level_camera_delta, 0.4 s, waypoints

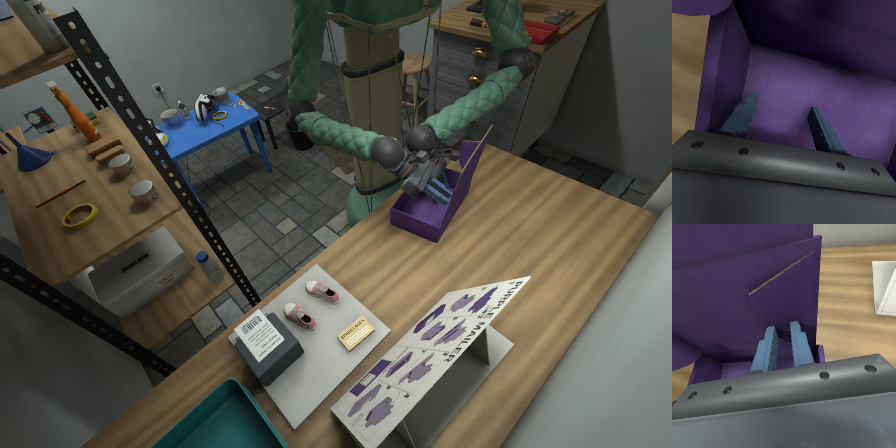R 215 710 671, 75 53 -40, -47 0 -88, 18. L 242 842 815, 34 91 -23, -57 0 -82, 66. Base. Camera 860, -10 76 65, 99 13 0

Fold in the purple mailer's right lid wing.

R504502496500501500500 L500514500500500500499 B500500501
